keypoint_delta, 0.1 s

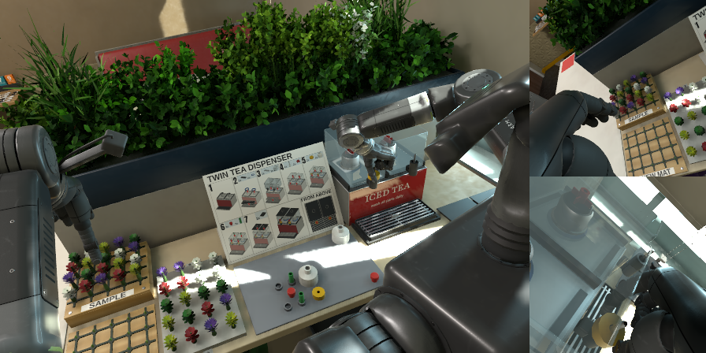R 264 657 908, 3 100 1, 91 -3 42, 7, tips 0 31 124, 31 62 125, 6 45 70, -10 42 62, -22 41 56. L -328 357 411, 0 100 0, 51 0 -86, 96, tips 15 12 123, 21 -106 124, 4 -106 125, -13 -107 122, -28 -104 102. Base. Camera 1670, -7 56 82, 99 13 0

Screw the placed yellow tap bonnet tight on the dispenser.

R499500501507499503494500497t515512498i491487494m500500499r500500499l500500500 L500500500500500500500500500 B500500500
